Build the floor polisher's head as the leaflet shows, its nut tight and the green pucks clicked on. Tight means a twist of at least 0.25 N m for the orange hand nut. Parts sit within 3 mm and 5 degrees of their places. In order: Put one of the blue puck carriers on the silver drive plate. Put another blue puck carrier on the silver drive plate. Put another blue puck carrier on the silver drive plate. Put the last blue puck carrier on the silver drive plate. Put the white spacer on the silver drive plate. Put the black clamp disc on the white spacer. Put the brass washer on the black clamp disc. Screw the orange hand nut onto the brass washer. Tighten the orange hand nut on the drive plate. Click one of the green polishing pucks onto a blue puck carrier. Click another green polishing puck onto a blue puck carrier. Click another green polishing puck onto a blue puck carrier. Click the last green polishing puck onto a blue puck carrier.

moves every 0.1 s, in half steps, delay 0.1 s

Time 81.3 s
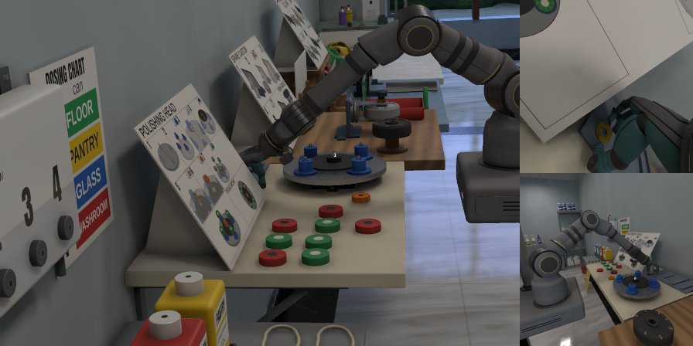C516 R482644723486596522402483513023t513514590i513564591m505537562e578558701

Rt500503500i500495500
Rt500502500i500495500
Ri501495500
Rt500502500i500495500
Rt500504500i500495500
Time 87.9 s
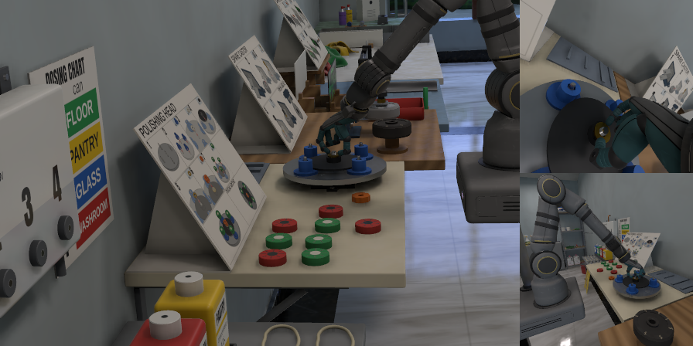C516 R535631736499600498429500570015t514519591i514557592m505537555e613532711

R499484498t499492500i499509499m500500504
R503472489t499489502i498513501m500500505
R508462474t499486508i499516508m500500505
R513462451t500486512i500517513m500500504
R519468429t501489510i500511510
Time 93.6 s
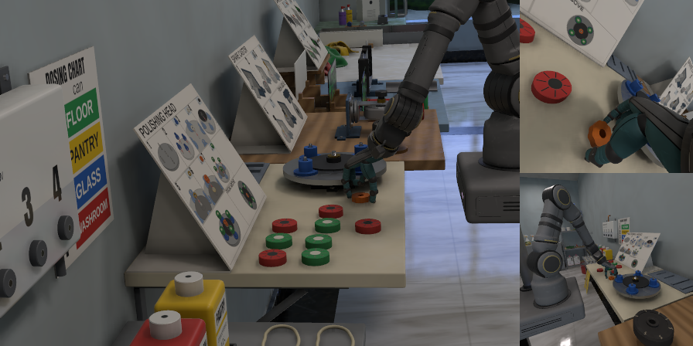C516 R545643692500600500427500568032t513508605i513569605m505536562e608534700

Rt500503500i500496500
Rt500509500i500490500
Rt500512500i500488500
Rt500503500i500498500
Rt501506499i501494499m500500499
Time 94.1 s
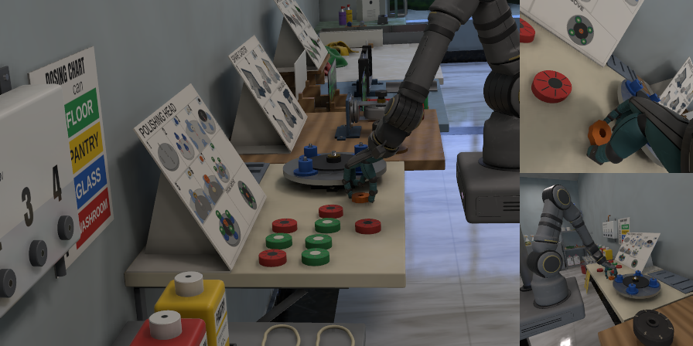C516 R545643692500600500427500568023t513514605i513564606m505536562e609534700

Rt501511498i501489498m500500497
R498498501t501513498i501487498
R498490501t500513498i501486497m500500497
R499480503t500514498m500500497
R499460507
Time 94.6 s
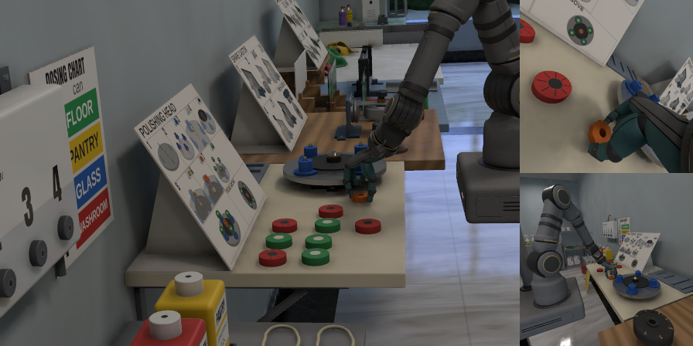C516 R545642692500600500427500568021t513515604i513562605m505537559e610534700

R496440514500502500500m500500497
R491424533500504500500
R485418555500506500500
R479424581500508500500t501514497m500500498
R474438600500508500500
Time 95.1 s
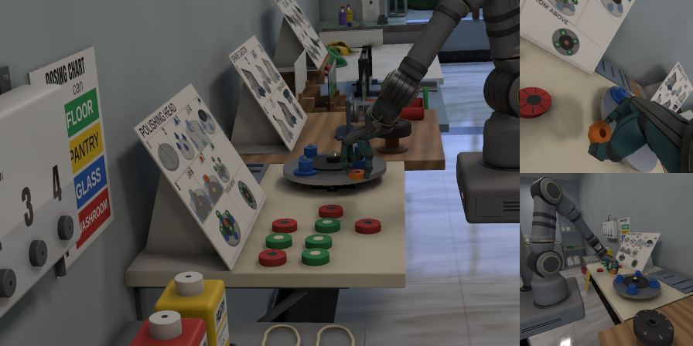C516 R543625701500600500429500570021t513516605i512562605m505537555e621530707

R471456615500508500500
R470470621500508500500i502486497m500501499
R471486615502508499500
R473496603502508499500
R479510584
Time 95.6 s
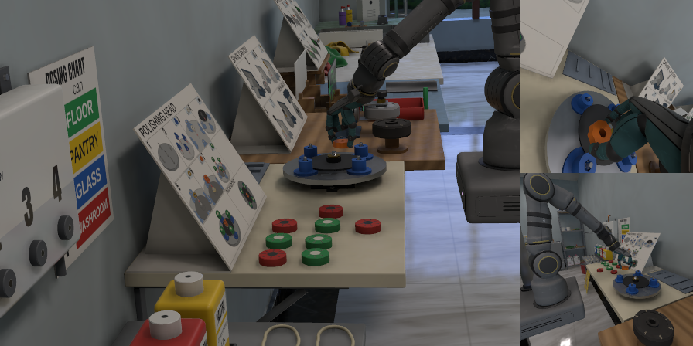C516 R537619724500600500433500574021t513516604i513562605m505537553e622530710

R484516564
R491518540501502502500
R495516519
R499510505
R499506503
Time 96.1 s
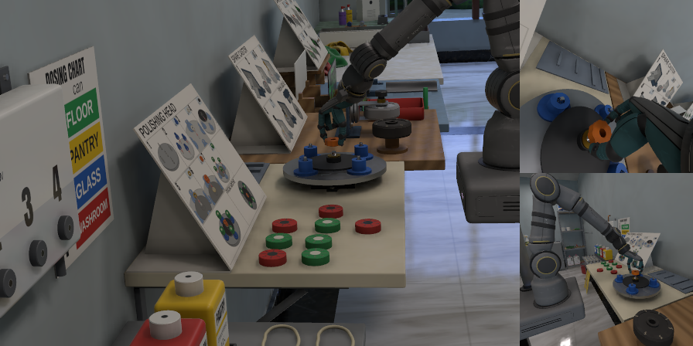C516 R535623736500600500435500576021t513516604i513562605m505538553e617531711

hold
hold
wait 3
R500502500
R500506500
R500510500
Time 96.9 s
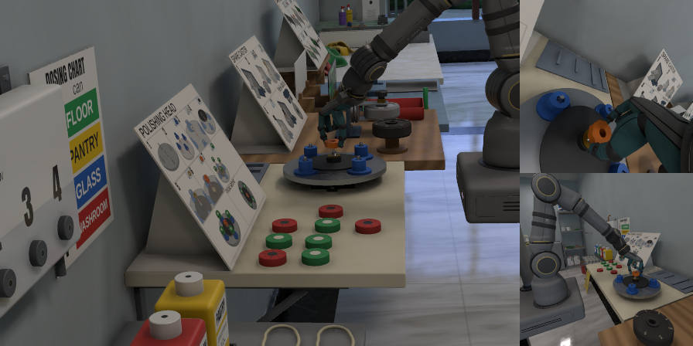C516 R535623736500600500435500576021t513516604i513562605m505538553e617531711

R500510500
R500510500
R498512501
R499510503
hold
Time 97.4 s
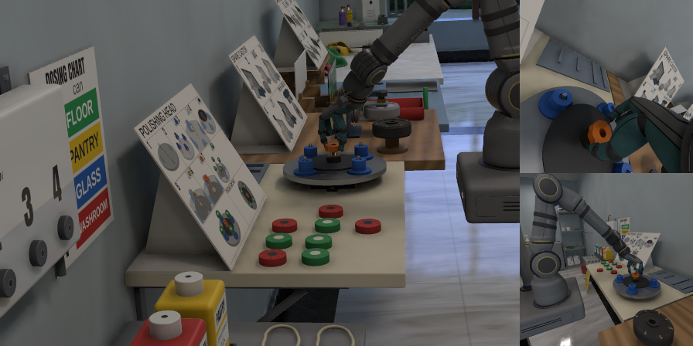C516 R535626735500600501435500576021t513516604i513562605m505538553e615531711

hold
R500502500500518500500
R500502500500538500500
R498500501500562500500
R499500503500580500500e450516478
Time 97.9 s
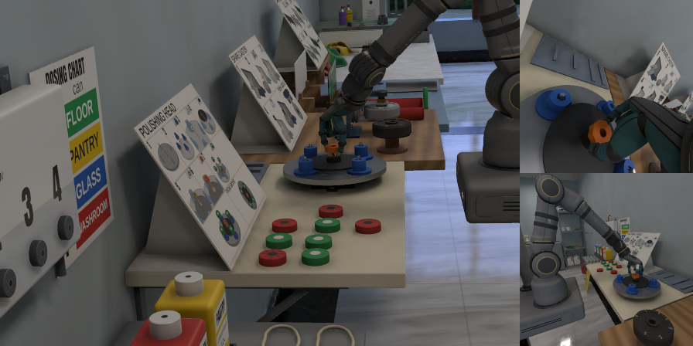C516 R535626736500600500451500587021t512516604i513562605m505538553e612532710

R499502503500600500500
R500502500500612500500
R500502500500618500500
R500502500500620500500
R500502500500620500500
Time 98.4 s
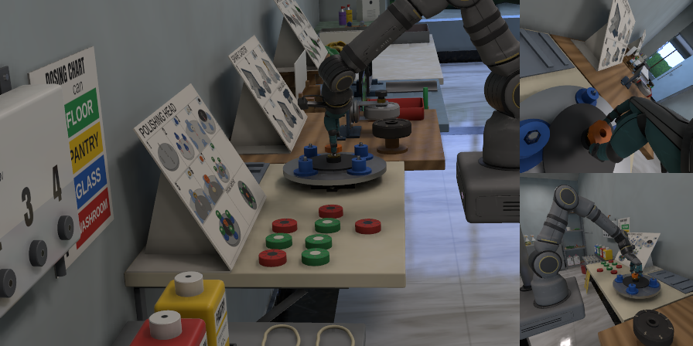C516 R535626736499600500534500594021t512515604i513562605m505538553e596540705

R500502500500620500500t503514497e429554529
R500502500500620500500e437552559
R500502500498620501500e449550584
R500502500498620501500e464550606
R500502500498620501500
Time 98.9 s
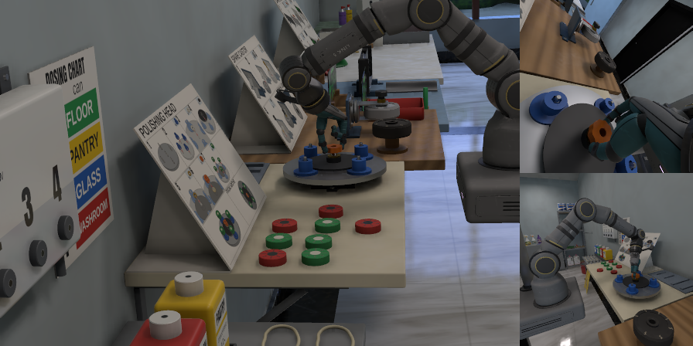C516 R535626735499600501593500536021t513516604i513562605m505538553e583551718

R500502500498620501500
R498502501498620501500
R498500501498622501500
R498500501498622501500
R498500501497622502500
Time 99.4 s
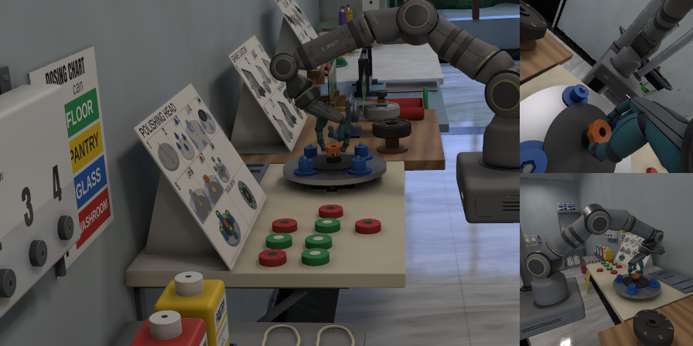C516 R535626735500600502584501445021t514515604i513562605m505538553e588560745

R498500501498622504500
R498500501499622503500
R498500501499622503500e603500568
R498500501498622501500e608504560
R498500501499622503500e611506550
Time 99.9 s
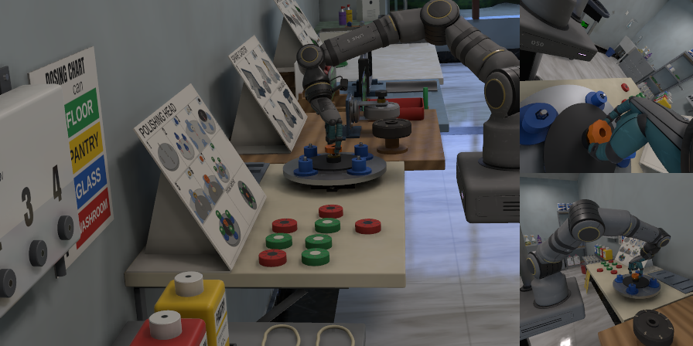C516 R535626735501600502504501400022t513515604i513561605m505538553e609561762

R498500501499620503500e607502534
R498500501499618503500e596490515
R498500501499608503500e575466490
R498500501499592503500
R500500500499570503500
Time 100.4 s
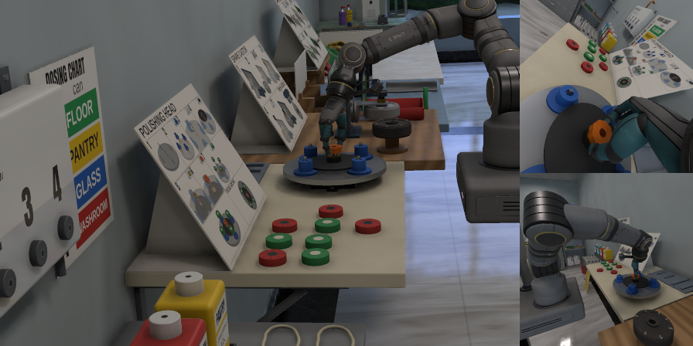C516 R535626735501600500420501441022t513515604i513561605m505538553e627556763

R500500500501548502500
R500500500501526502500
hold
hold
hold
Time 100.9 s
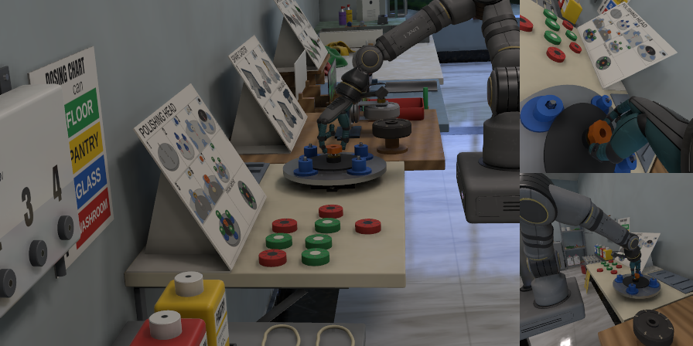C516 R535626735500600500408500460021t512515604i513561605m505538553e629548757

R498500501500496500500t501507499i500493499
R498500501500488500500t499500500i500499500
R498500501500472500500t500499500i500501500
R498500501500454500500t500499500i500502500
R497500499502432499500t500498500i500502500
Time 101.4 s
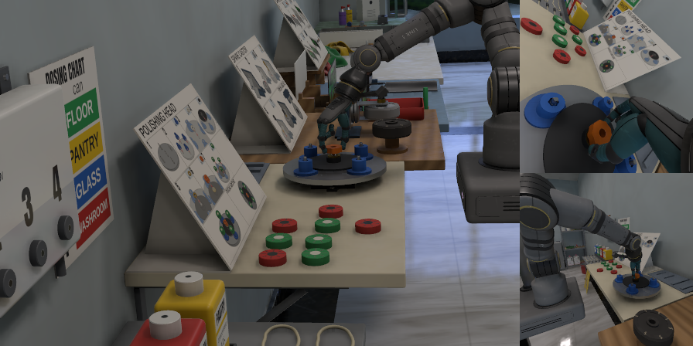C516 R535626735500600500416500446024t513513604i513563605m505538553e628554762

R499500498502412499500t500497500i501503500
R499500498499396498500t500496500
R500502500499386498500i500502500
R498500501499380498500t500499500i499502500m500499504
R497500499500378500500m500499506
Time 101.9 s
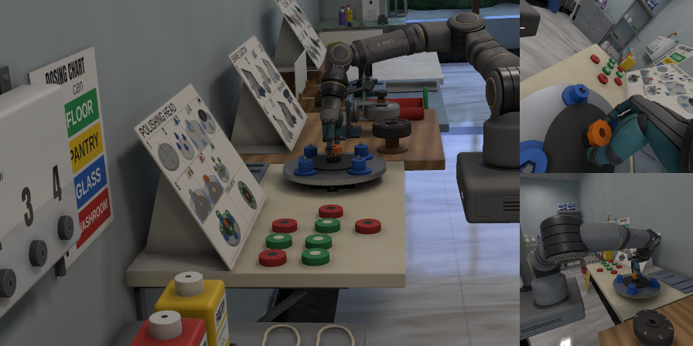C516 R535627735500600501481501402030t512509604i513567605m505537554e614574770

R499500498502378499500i500502500m500499506
R499500498502378499500m500500505
R499498498502378499500i500501500
R499498498501378497500m500500502
R501498497503378498500e431482436
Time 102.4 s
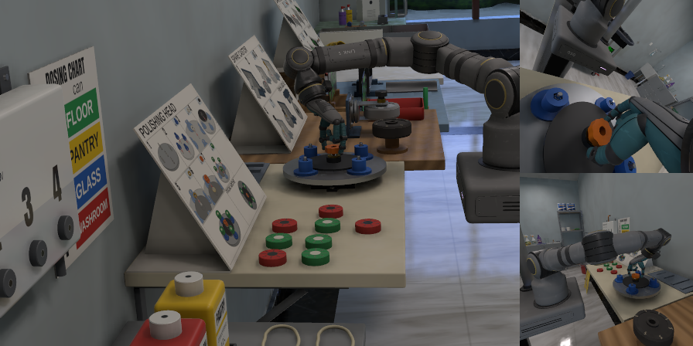C516 R534627735499600500570500429030t512510604i513568605m505536561e592580760

R502498499503378498500m500500501e448456433
R500496500503378501500e465438435
R500496500502378499500e480434440
R500496500502378499500e497424442
R500498500502378499500e512412440
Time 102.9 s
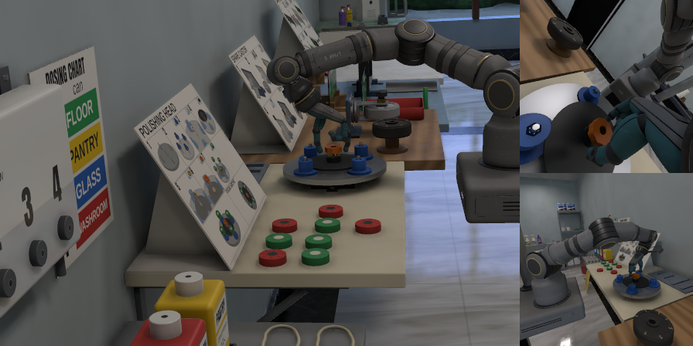C516 R534627735500600500598500517030t512510604i513568605m505536562e584567746

R501498502500378500500e525414451
R502498503500378500500
R502498503500380500500
R501498502500380500500
R500498500500378500500
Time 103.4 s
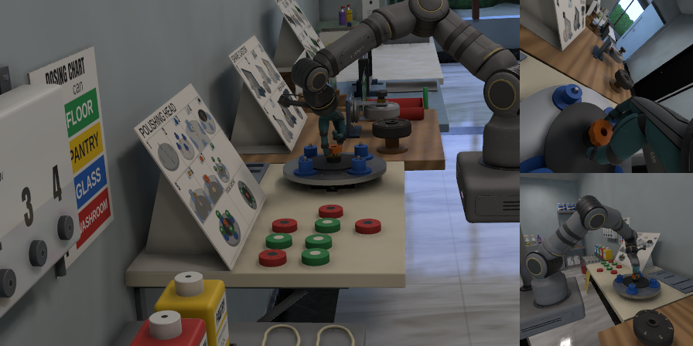C516 R535627735500600500542500591030t512510604i513569605m505536562e593551741

R500498500500378500500e579452513
R500498500500378500500
R500498500500382500500e591468522
R501500502500392500500
R501500502500408500500
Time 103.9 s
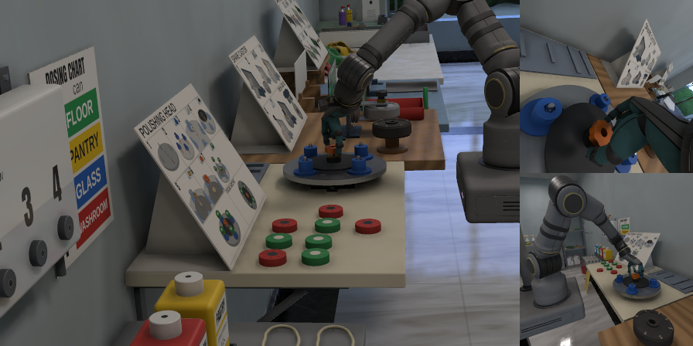C516 R535627735500600500451500587030t512510604i513569605m505536562e612542744

R500498500500432500500
R498498501500452500500
R498498501500474500500
hold
hold
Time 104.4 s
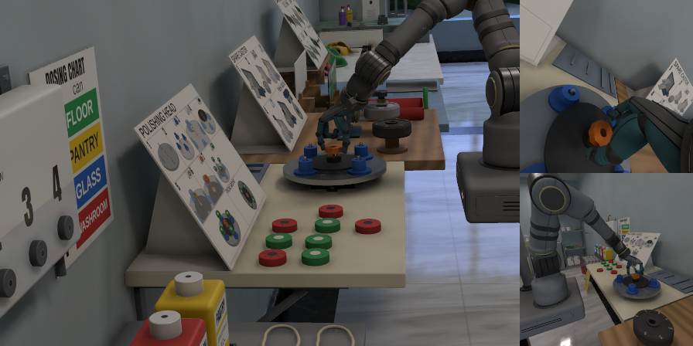C516 R535626735500600501423499564030t512510604i513569605m505536562e620542747

hold
Rt500506500i500495500
hold
Ri500495500
Rt500504500i500495500
Rt500501500i500498500
Rt501507499i501493499m500500499
Rt501512498i501488498m500500497
Rt501513498i501487498
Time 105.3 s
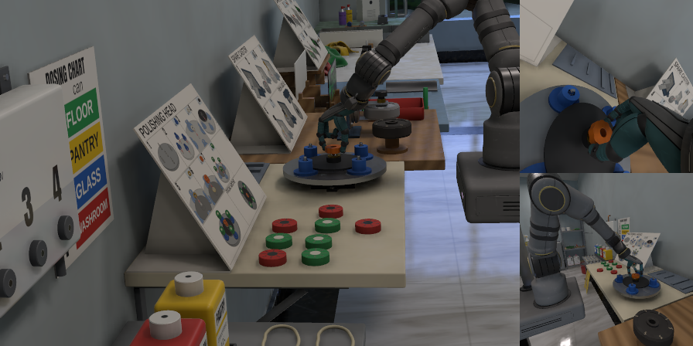C516 R535626735500600501423499564021t513516604i513563605m505536560e620542747

R500500500498510501500t501514498i501486497m500500497
R500500500498528501500m500500497
R498502501499550498500e461500483
R498502501499572498500m500500497
R498500501500592500500
R500500500501610502500e413524476
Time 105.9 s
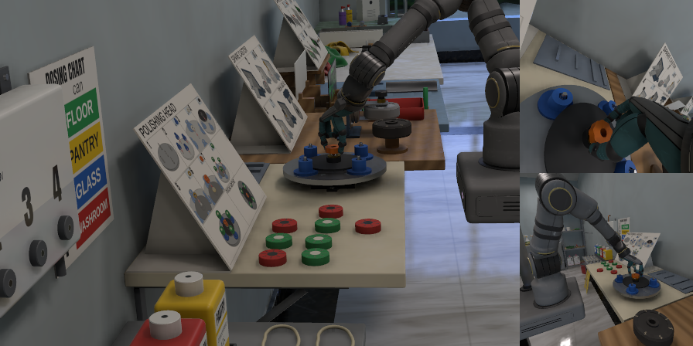C516 R535626735500600499449501586021t512516604i513563605m505536556e611542743

R500500500502620499500m500500498
R500502500502624499500
R500500500502624499500
R500500500502624499500t502514497m500501499
R500500500500624500500e441556497
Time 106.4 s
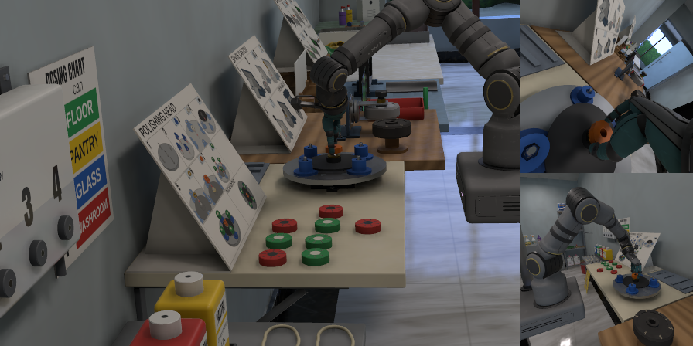C516 R535626735499600500541500591021t512516604i513563605m505537554e592552740

R500502500500622500500
R500502500500622500500
R500500500500622500500
R500500500500624500500
R500500500500624500500
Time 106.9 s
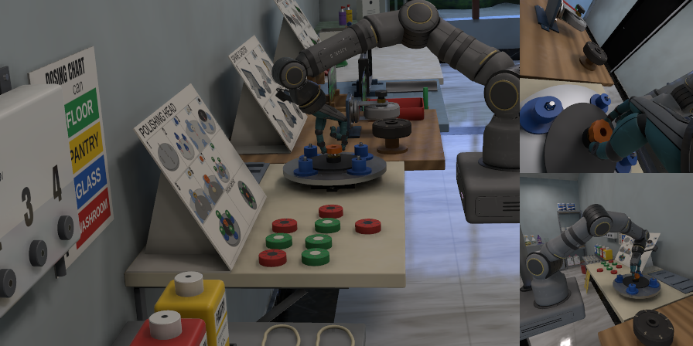C516 R535627735500600501598500517021t513516604i513563605m505537553e584562741

R500500500500624500500
R500502500500624500500e534512556
R500502500500624500500e554520579
R500502500498624501500t499512498i501487498e573526592
R500500500499624503500t500514497i502486497e589528592
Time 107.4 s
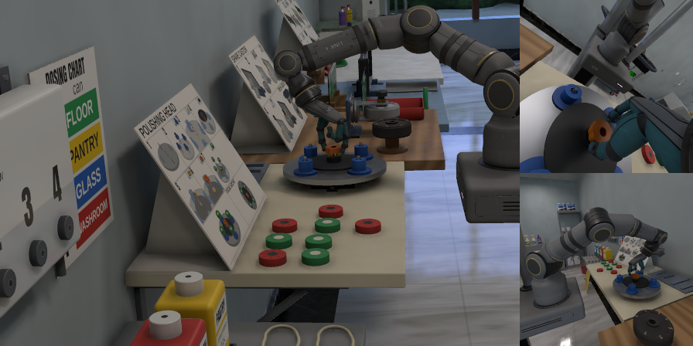C516 R535627735500600501569501427021t514516604i513563605m505537553e592565754

R499500498499624503500e601530585
R499500498501624502500e610534576
R500500500498624501500i501487498e612536563
R498500501499624503500e611514541
R498498501499624503500
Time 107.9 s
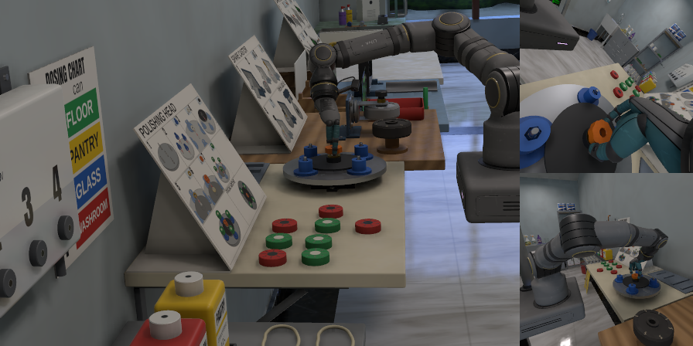C516 R535627735501600501478501403022t512515604i514562605m505537553e617572770

R497500499499616503500
R499500498498602501500
R499500498498582501500
R500500500498560501500t501512498i500489498
R498500501498538501500t502508499i500493499
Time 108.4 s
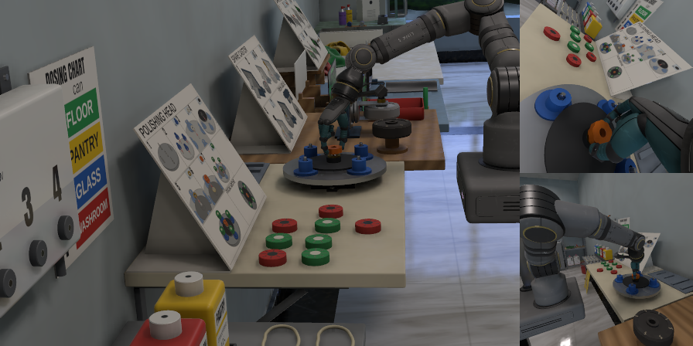C516 R535627735500600501414501449022t512515604i513562605m505537553e629553761

R498500501500518500500t502507499i500495499
hold
Rm500500501
hold
hold
R498500501500494500500t501504500i500497500
